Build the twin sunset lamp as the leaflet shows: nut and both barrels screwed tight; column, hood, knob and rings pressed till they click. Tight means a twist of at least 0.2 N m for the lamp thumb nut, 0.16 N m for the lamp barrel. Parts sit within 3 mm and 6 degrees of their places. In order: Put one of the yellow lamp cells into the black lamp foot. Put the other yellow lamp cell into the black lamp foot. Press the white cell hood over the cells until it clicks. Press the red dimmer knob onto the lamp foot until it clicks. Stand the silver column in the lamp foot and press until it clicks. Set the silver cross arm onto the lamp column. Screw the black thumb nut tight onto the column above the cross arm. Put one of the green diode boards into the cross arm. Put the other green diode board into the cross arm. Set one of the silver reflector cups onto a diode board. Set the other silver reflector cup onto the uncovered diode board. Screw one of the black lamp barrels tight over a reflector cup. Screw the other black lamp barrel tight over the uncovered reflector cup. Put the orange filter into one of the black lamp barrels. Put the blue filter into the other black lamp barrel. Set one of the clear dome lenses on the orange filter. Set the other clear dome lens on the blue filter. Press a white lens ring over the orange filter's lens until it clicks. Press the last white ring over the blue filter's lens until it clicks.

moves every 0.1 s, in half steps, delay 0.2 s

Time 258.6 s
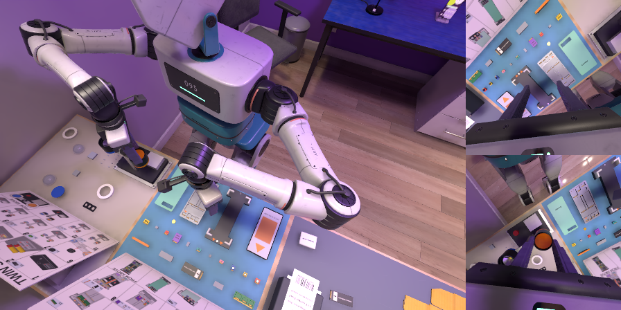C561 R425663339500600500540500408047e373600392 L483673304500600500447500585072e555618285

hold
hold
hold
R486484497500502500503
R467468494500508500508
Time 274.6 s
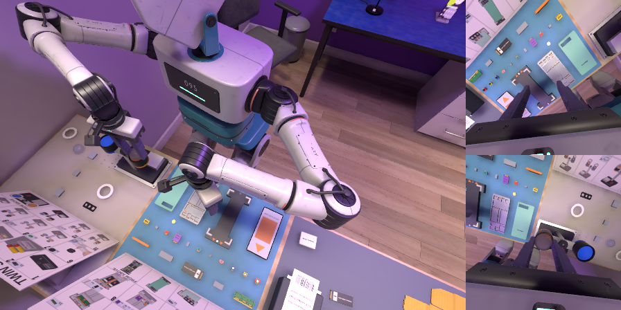C561 R426662338500600500404500528044e376591394 L483673304500600500447500585072e555618285

R500502500500500500503
hold
R497500501
hold
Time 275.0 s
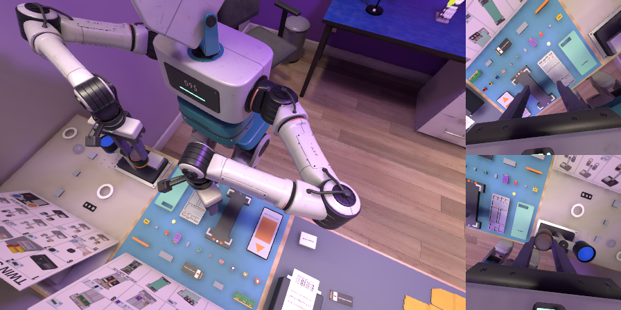C561 R426663338500600500404500528047e376591394 L483673304500600500447500585072e555618285

R495500502
R495500502
hold
hold
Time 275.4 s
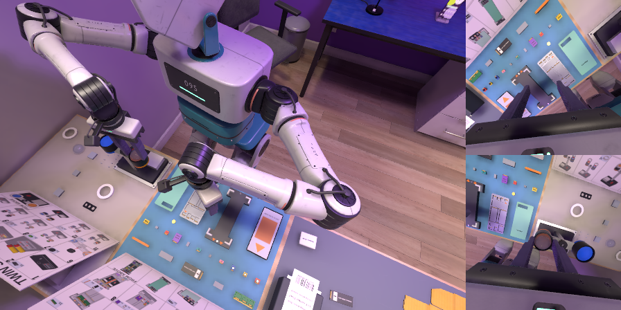C561 R425663339500600500404500528047e375591395 L483673304500600500447500585072e555618285

hold
R497474501
R491450504500500500505
R466440514
R438446524500500500512
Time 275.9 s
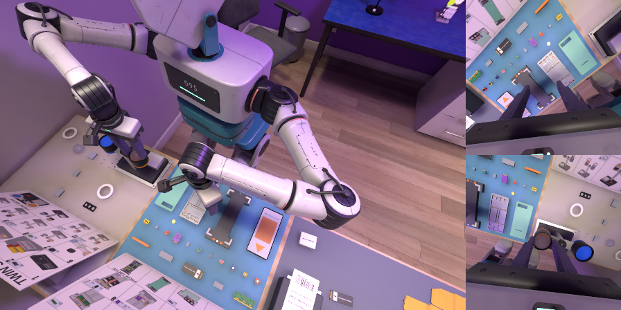C561 R424659339500600500404500528047e375590397 L483673304500600500447500585072e555618285

R414466532
R402488537e470516572
R398504540
R398510540
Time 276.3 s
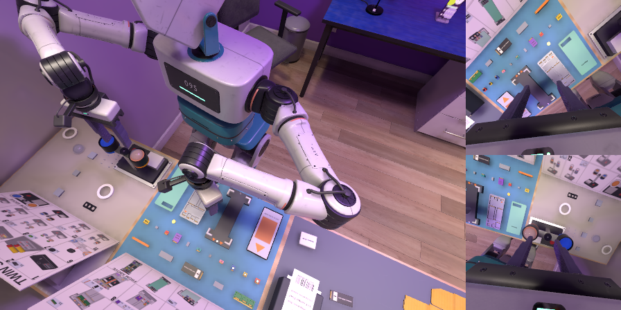C561 R410650344501600499404501528059e369591410 L483673304500600500447500585072e555618285

R399522538
R404534538
R410548535
R416560531e489536548
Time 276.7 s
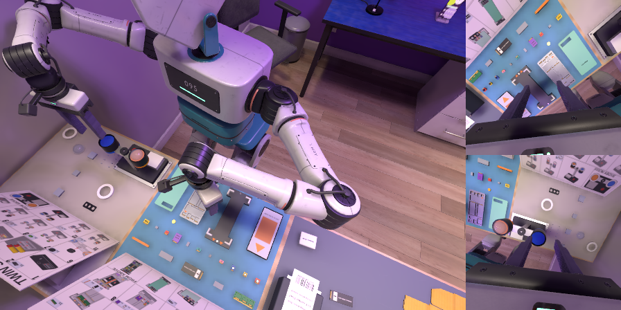C561 R385654354501600500404501528059e363600425 L483673304500600500447500585072e555618285

R422570530e491534543
R424572530
R425574529
R427576528
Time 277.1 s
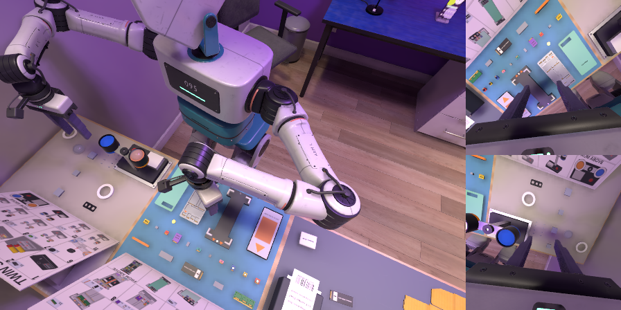C561 R367669360501600500404501528059e361608435 L483673304500600500447500585072e555618285

R430578527
R432578528
R439574523
R451568517
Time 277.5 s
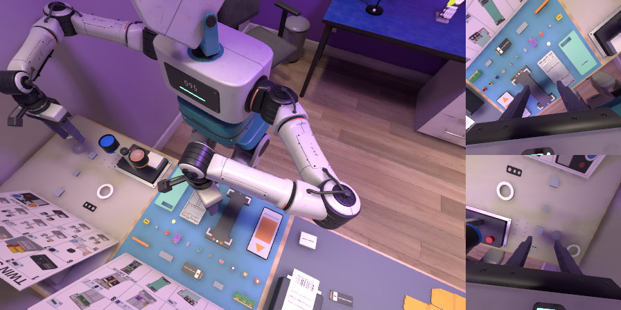C561 R353684365501600500404501528059e360616441 L483673304500600500447500585072e555618285

R472554510
R489536503
R497518501
R500506500
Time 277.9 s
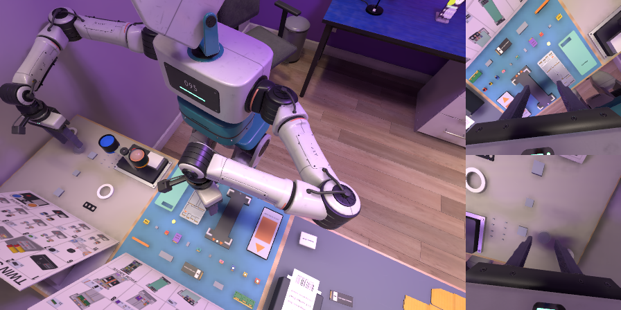C561 R344698369501600500404501528059e360620441 L483673304500600500447500585072e555618285

hold
hold
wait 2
R502518501e500494496
R502536501e499504497
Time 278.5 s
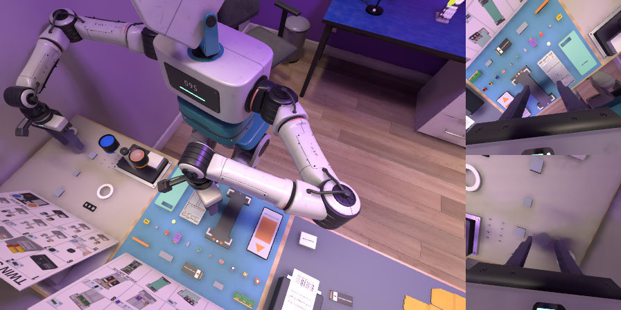C561 R344699369500600500404500528059e360620441 L483673304500600500447500585072e555618285

R500538500e498510495
R499532502
R500518500
R500508500
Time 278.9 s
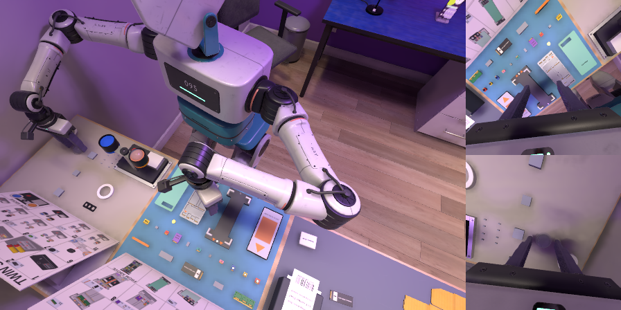C561 R344706369500600500404500528059e360621440 L483673304500600500447500585072e555618285

hold
R500502500500500500482
hold
hold
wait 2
